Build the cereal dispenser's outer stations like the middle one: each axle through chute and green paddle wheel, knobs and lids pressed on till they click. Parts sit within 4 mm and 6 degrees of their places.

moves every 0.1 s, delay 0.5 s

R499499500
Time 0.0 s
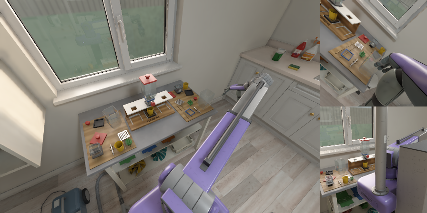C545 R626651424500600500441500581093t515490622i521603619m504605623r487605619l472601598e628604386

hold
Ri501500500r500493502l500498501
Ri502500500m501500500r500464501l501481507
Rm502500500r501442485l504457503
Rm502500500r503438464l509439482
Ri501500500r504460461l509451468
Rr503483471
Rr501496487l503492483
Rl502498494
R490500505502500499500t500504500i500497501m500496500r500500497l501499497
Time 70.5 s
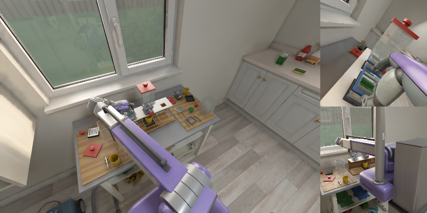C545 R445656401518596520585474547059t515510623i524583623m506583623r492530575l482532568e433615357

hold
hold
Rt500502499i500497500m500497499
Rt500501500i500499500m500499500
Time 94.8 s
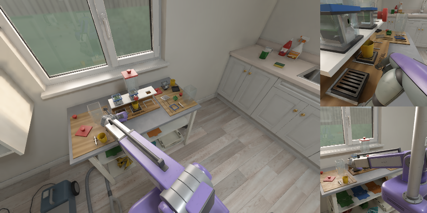C545 R422704425473579556589498546060t515494622i516600620m507536586r491532579l482533570e430661365

R474486450508479509500t500504500i500499501
R474485448507478509500t500504500i500499500
R475485447506479508500t500503500i499497501
R476484446505480507500t500515500i500485502m500500498r500499497l500500499
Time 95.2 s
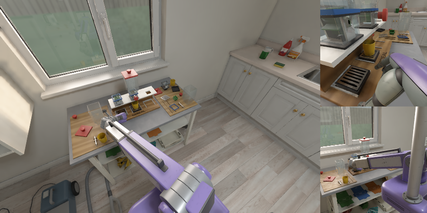C545 R419703420466576555585499553054t515497622i516597621m507536587r491532579l482532570e431660361

R476487446504481506500t499500500i500503500m499500500r500500499l500500501
R477491446504482506500t500498500i500503500l500500501
R482500457504485504500t500497500i499502500m500500501
R489512473503491502500t500498500i499500500
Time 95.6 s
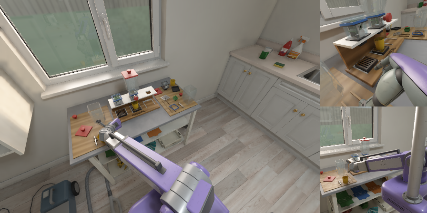C545 R408698401443565550567501575049t515502622i516594621m507536587r491532579l482532570e438659341

R495517490501496500500
R499512498i500501500
hold
hold
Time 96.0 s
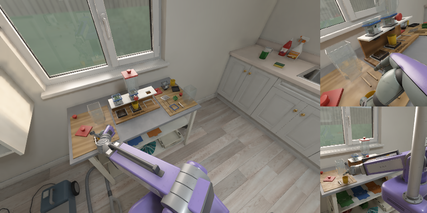C545 R397693378427557537545500589045t515504622i515592622m506536587r491532578l482532570e444659322

hold
R502508501500499501500
R503516502
R502519502
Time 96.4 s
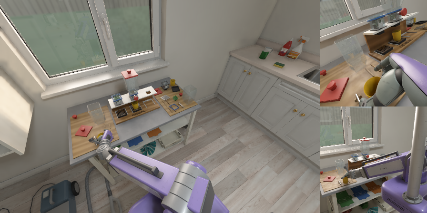C545 R396698375425557535542499591046t515503622i515592622m506536587r491532578l482532570e444663320

R502516501
R501509500
hold
R501500500
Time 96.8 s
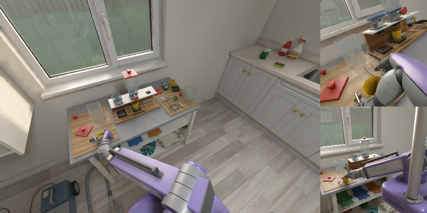C545 R396700375425556534541500591046t515503622i515592622m506536587r491532578l482532570e444663320

hold
hold
R501499501500500501500
Rt500501499i500498500
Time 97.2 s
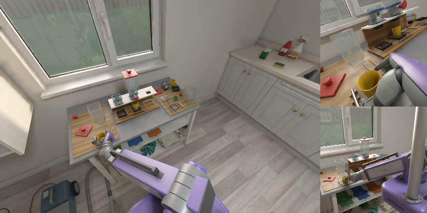C545 R396706375424556534541500591046t515503622i515592622m506536587r491532578l482532570e444669321

Rt500505500i500495501
Rt500504500i500496501
Ri500498500
Rt500502500i500496501
Ri500495501
Rt500502500
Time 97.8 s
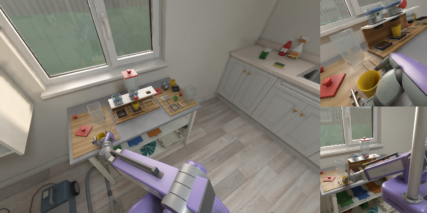C545 R396706376424556534541500591043t515505622i515590622m506536587r491532578l482532570e444669321

Rt500502500i500495500
Rt500502500
Rt500502500i500497500
Rt500503500i500495500
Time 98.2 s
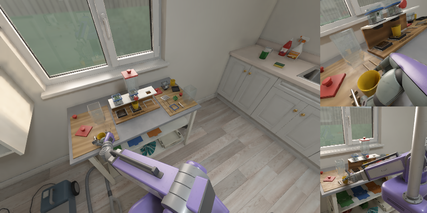C545 R396706376424556534541500591038t515508622i515586623m506536587r491532578l482532570e444669321

Rt500504500i500494500
Rt500502500i499500500
Rt500505499i500496500m500500499r500499498l501500499
Rt501508499i501493500m500498496r500499496l501499496
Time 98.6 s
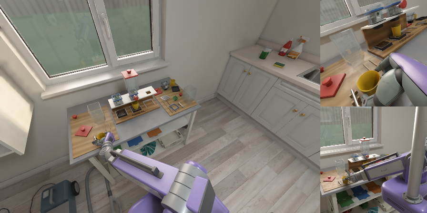C545 R396706376424556534541500591032t515511622i515580623m506536587r491532578l482532570e444669321

Rt500507499i501492500l502499496
Rm500498496r500499496l502499496
Rm500498496r500499496l502500496
Rm500498496r500499496l501499496
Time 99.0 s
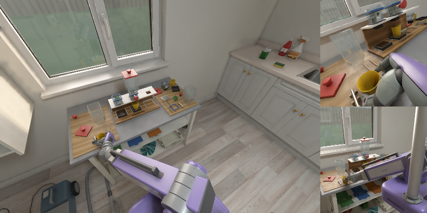C545 R396706376424556534541500591031t515512622i515579623m506536587r491532578l482532570e444669321

Rm500499496r500499496l501500497
R501493500m500499496r500499496l500500497
R501482500
R505473507500501500500m500500496r500499496l500500498
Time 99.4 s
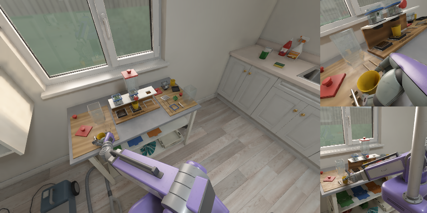C545 R396706376424556534541500591028t515513622i515578623m506534583r491531575l483531565e444669321

R511469519501504502500
R519472532501506503500m500500497r500500496
R526477540501508503500
R532485543501509502500
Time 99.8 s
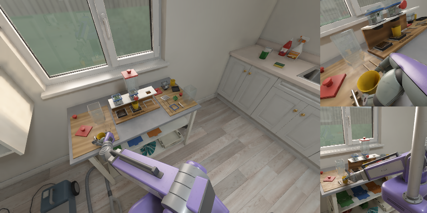C545 R396703375424556534541500591027t515513622i515578623m507532577r492529570l483531560e445667321

R534492543501510501500
R536498542500510500500
R537502542500511499500
R537506541500511499500
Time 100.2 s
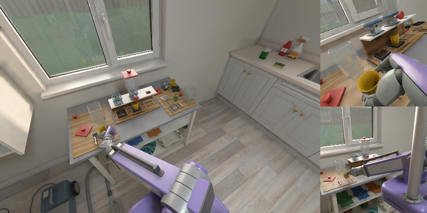C545 R403693386425554539547501588027t515513622i515578623m507532574r492529567l483530559e448659328

R536508542499511499500
R532509543499511498500
R524508545500511498500
R508507543500509498500
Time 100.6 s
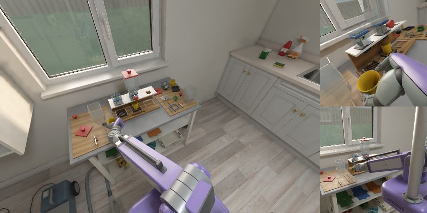C545 R414691401430553547556501583027t515513622i515578623m507532573r492529567l483531559e452658336

R490505538
R479504531
R477503525
R479502521
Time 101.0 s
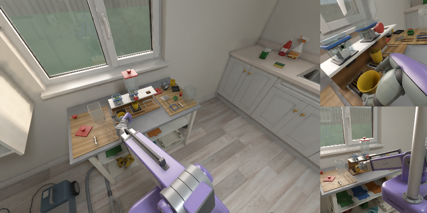C545 R428695420439555557569500573027t515513622i515578623m507532573r492529567l483531559e456661352

R483500518
R488499513
R494499506
hold
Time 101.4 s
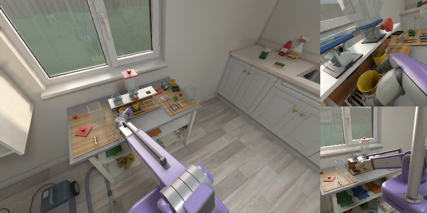C545 R424697432442556560572499570027t515513622i515578623m507532573r492529567l483531559e450663362

hold
hold
R501499501500500501500
R502501502500500502500
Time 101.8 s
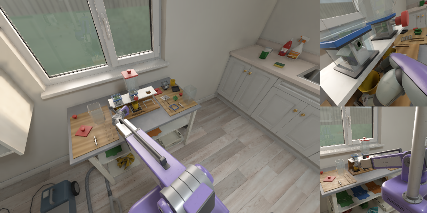C545 R417697439443556560572499570027t515513622i515578623m507532573r492529567l483531559e443664369

R502503502
R501505500
R501504499
hold
R501500500
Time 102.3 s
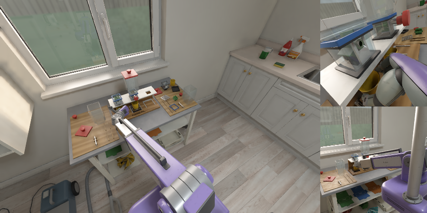C545 R417697439442555560572500570027t515513622i515578623m507532573r492529567l483531559e443665370

hold
hold
Rt501505500i500494500
R501500500500500501500t500502500i500498500r500500499
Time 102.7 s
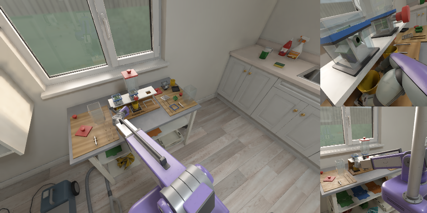C545 R417699439442555560572500570027t515513622i515578623m507532573r492529567l483531559e443666370

Rt500499500i500501500r500500501
Rr499500500
Rt500499500i500501500r500500499
Ri500501500r500500499
Rt500497500i500503500
R502498499t500493499i500507499m500501504r500501503l500500502
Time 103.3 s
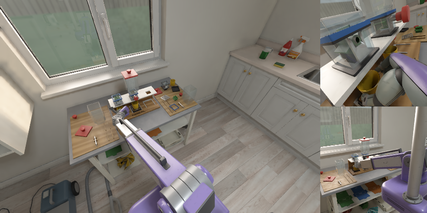C545 R417699439441555560572501570028t516512622i515578623m507532573r492529567l483531559e443666370

R507498493i500509499m500502508r500500505l500499505
R514497486m500503509r500500505l499501508
R520496480t499498500i500504499m500503508r500500505l499501506
R522495477m500502506l500501504
R521496478i500501500r499501503l500501504
R517496481i500501500l500501502
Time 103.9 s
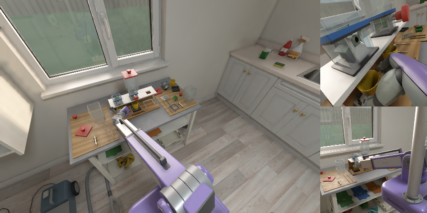C545 R417699439441554560572501570034t516508622i515583623m507532574r492529568l483530559e443666370

R510497489l500501502
Rr500501501l500501502
Rr500501501
Rr500501501
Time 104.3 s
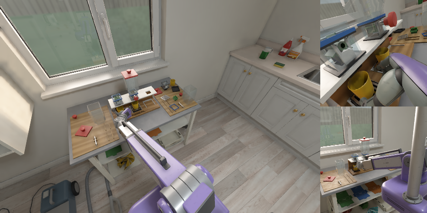C545 R424698433441554560572501570044t515504622i515590622m507536584r492529575l482531566e450665363

hold
R496500492499500499500t501503500i500497500
R486501479498501499500t500506500i499493501
R476502466498502499500t500509500i499490501
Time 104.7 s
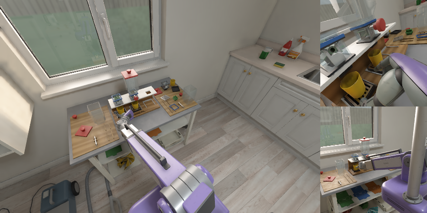C545 R428697428441554560572501570045t515504622i515591622m507536586r491531577l482532569e454664359

R470502459498502499500t500510500i500490500
R466502455497502498500i500490500
R465501453t500505500i500490500
R464500453497501499500t500504500i500494500
R465500454497502499500t500505500i500496500
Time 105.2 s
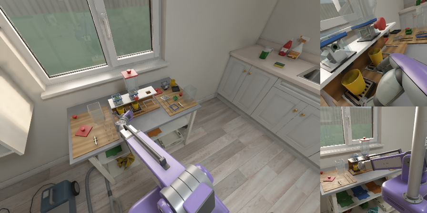C545 R424698422442556559572501569039t515507622i515586623m507536586r491531578l482532570e449663353

R464500454497503498500t500507500i500497500
R465500454497503498500t500508500i500497500
R465501454497504498500t501513497i502483497m500500499r500500498l501500500
R466502453496506498500t500499500i500499500m500501501r500500499l501500501
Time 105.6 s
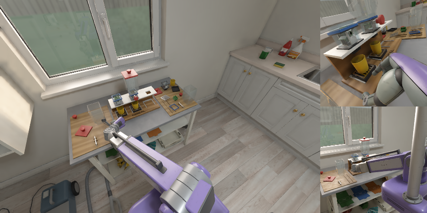C545 R413699407445559560574501567025t515516622i515575623m507536586r491531578l482532570e440663342

R467506453496509496500t500499500r501500500
R470511452495513494500t501513496i502491497m500500499r500499499l501500500
R477516461495514494500t504533486i506468488m500498496r500499496l501499497
R488521476496511496500t500498501i500504500m499500500r499500500l500500501
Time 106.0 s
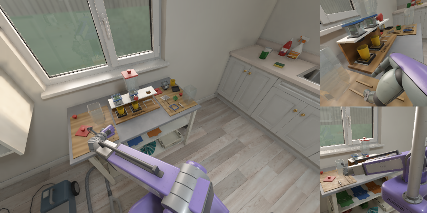C545 R400699389449562560577502564015t515523622i515570623m507536586r491531578l482532570e426662328

R497518491498506498500i498516504
R500511498m500501503l500501502
Rl500501501
hold
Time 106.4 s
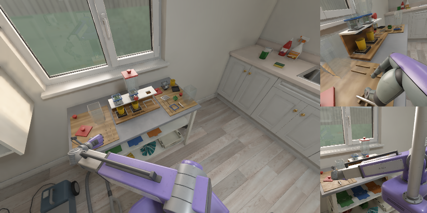C545 R386702369461568562585500552000t516533620i517560621m507536586r492531578l482532570e404663312

hold
R503503502499498500500
R505508503498496500500
R505511503
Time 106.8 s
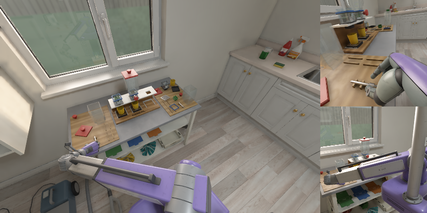C545 R375706367469570564589499545009t515528621i516567623m506536586r491531578l482532570e390665313

R503512502
R501508501
R501503500
hold
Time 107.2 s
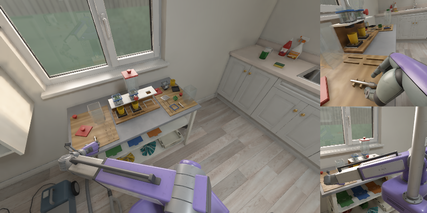C545 R385709365468571563589499546012t515526622i515569623m506536587r491531579l481532570e400668311

hold
hold
Rt500504500i500495499
Rt500505500i500494499
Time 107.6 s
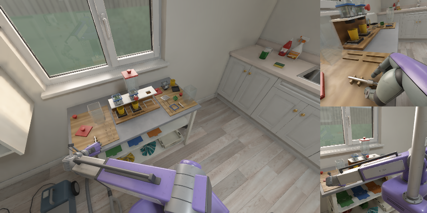C545 R385713366466571561587500549012t515526622i515569623m506536587r491531579l481532570e402671312

Rt500505500
Rt500505500i500500501
Rt500504500
Rt500504500i500501500
Rt499504500i500497500
Rt499504500
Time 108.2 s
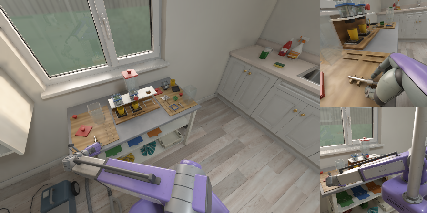C545 R386713365466572561587500549006t515529622i516564622m506536587r491531579l481532570e402671312

Rt500504500i500499500
Rt501500500i500501500
Rt501504498i501495499m500500499r500500498l501500499
Rt501507497i501491498m500498496r501499496l502499496
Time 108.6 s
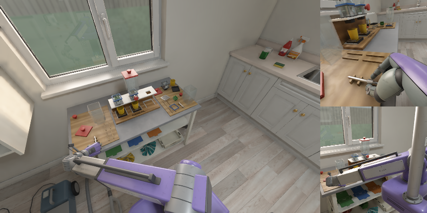C545 R386713365466572561587500549002t515534622i516565623m506536587r491531579l481532570e402671312

Rt501506498i501494499
Rt500506498m500498496r500499496l502499496
Ri501495499m500498496r500499496l501499496
Rt500507498i501493499m500498496r500499496
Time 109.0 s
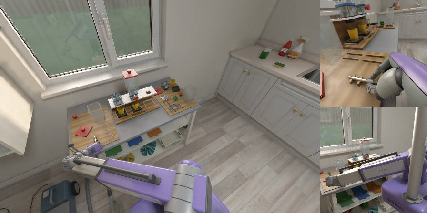C545 R386713365466571561587500549000t515537622i516563622m506536587r491531579l481532570e402671312

Rt501508497i501493498m500499496r500499496l501500496
Ri501492498m500499496r500499496l501500497
Rt501509497m500499496r500499496l501500497
Rm500499496r500499496l501500497
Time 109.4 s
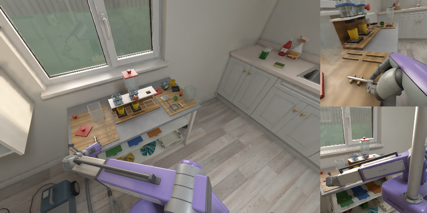C545 R386713365466571561587500549000t515537622i516562622m506535583r492531575l483531566e402671312

Ri501491498m500499496r500499496
Rt501509497m500499496r500500496l500500498
Ri501490498m500500496r500500496
hold
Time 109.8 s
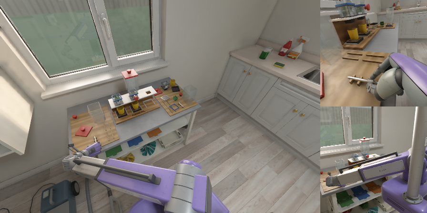C545 R386713365466572561587500549000t515538621i516561622m507533579r492529571l483531561e402671312

Rt501510497m500501498r500500497
Rt501505498i501495499r500500499
Rt500501500i500501500m500500501r500500501
Rt500500499
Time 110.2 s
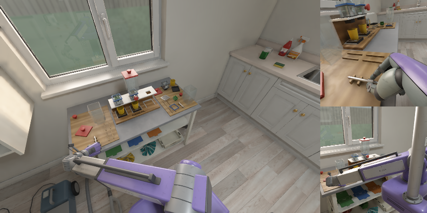C545 R386713365466571561587500549000t515538622i516562622m507532573r492528566l483530558e402671312

Ri500501500
Rt500499499i500501500
Rt500499500i499501500
Rt500494500i499505500m500500501l500500501
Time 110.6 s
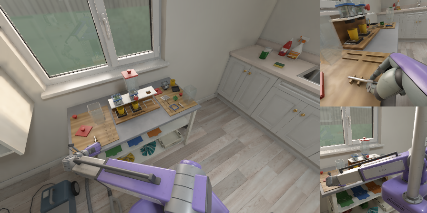C545 R386713365466571561587500549000t515537622i516561622m507533571r492528565l483530557e402671312

Rt500490501i499508501m500502505r500500503l500499504
Ri500506501m500502506r500500505l500501508
Ri500502500m500501506r499502508l500501506
Ri500499500m500501504r499502506l500501504
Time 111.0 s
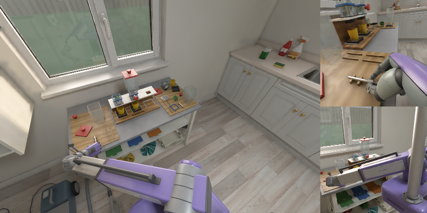C545 R386713365466571561587500549000t515536621i516563622m507532572r492528566l483530557e402671312

Rm500501503r499502505l499502505
Rm500501503
Rm500501503r500501503l500501505
Rm499502506
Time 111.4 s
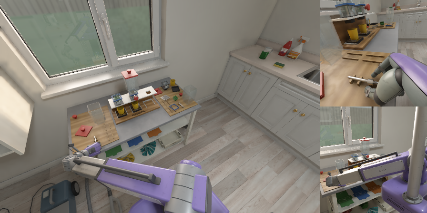C545 R386713365466572561587500549010t515527622i515570623m507534577r492528570l483530562e402671312

R501498500
R500493500
R499488500501500500500m500500501
R499486500
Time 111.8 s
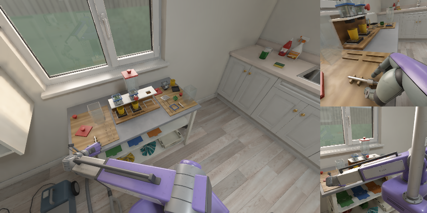C545 R386713365466572561587500549011t515526622i515569623m507535581r491531576l482532568e402671312

R499487501
hold
hold
R501499500
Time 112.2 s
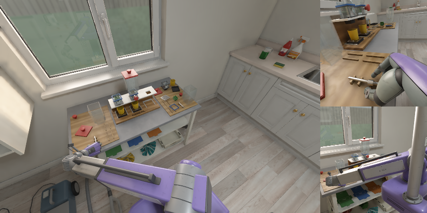C545 R385712365466571561587500549012t515526622i515569623m506537587r491531578l482532570e402670312

hold
hold
R503504500501499501500
R504509499
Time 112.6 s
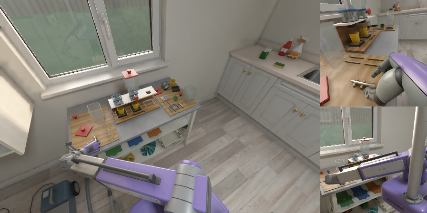C545 R385708366466571562587499549012t515526622i515569623m506536587r491531578l482532570e402667312

R504512499500498501500
R502511500
R502507501
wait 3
Rt500504500i501495500
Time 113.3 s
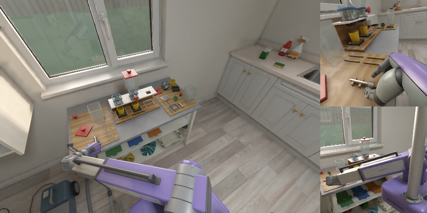C545 R386711365465570562587500550012t515526622i515569623m506536587r491531578l482532570e403670311

Rt500506500i501493499
hold
Rt500505500
Rt500505500i500501500
Rt499505500
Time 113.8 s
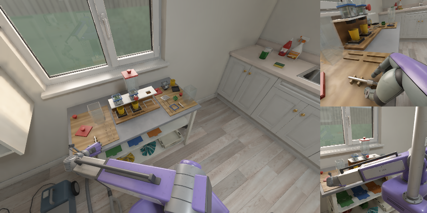C545 R386713366464570561586500551012t515526622i515569623m506536587r491531578l482532570e404671312

Rt499505500
Rt500505500i499502501
Rt500505499
Rt501504498i500502500r500500499
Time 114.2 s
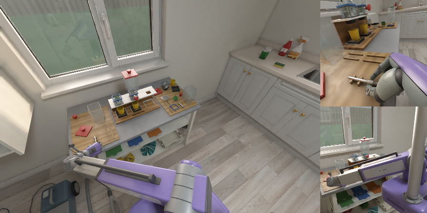C545 R386713366464570561586500551001t515533622i516562622m506536587r491531578l482532570e404671312

R501499500t501508496i501496499m500499497r500499497l501500498
Rt502513494i502490498m500498496r500499496l501499496
Rt501514494i501489497m501498496r500499496l502499496
Rm501498496r500499496l501499496
